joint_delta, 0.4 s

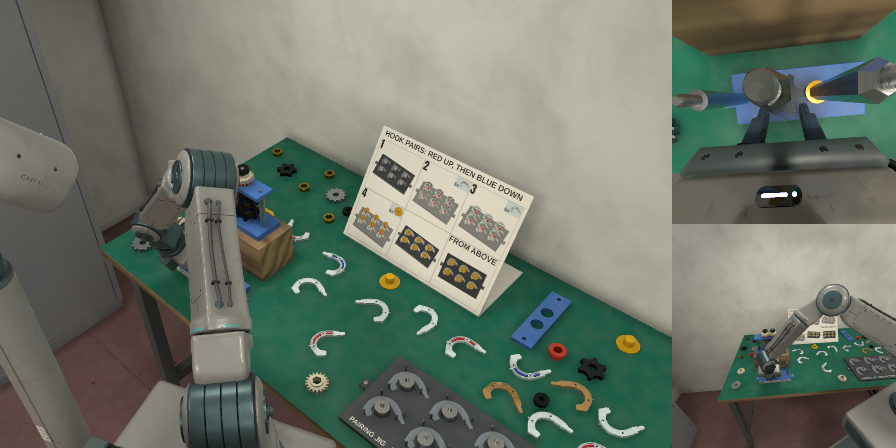R joints -28 58 26 90 -66 46 -66, 532 376 859, 34 -13 -93, -36 -93 0, 41. Torso joints 589. Base. Camera -376 -352 1971, 70 28 -66, 37 -93 -1

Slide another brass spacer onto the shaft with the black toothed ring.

R530434548512544552449500 B500500500
